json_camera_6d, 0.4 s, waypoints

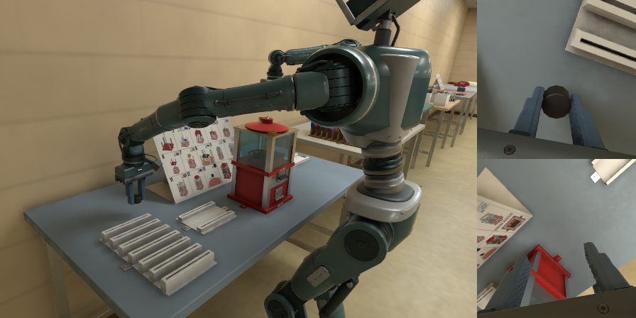R 143 -219 1339, -7 95 32, 93 -5 36, 66. L -331 127 1004, -6 94 34, -56 25 -79, 31. Base. Camera 1255, 6 -94 -33
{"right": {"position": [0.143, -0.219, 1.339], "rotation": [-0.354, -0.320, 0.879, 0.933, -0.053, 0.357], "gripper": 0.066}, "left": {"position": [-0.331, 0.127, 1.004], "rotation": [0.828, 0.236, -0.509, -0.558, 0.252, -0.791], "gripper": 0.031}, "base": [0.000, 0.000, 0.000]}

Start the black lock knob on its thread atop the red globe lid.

{"right": {"position": [0.144, -0.228, 1.336], "rotation": [-0.346, -0.333, 0.877, 0.936, -0.052, 0.349], "gripper": 0.066}, "left": {"position": [-0.331, 0.117, 1.000], "rotation": [0.820, 0.241, -0.519, -0.569, 0.250, -0.783], "gripper": 0.000}, "base": [-0.001, 0.000, 0.000]}
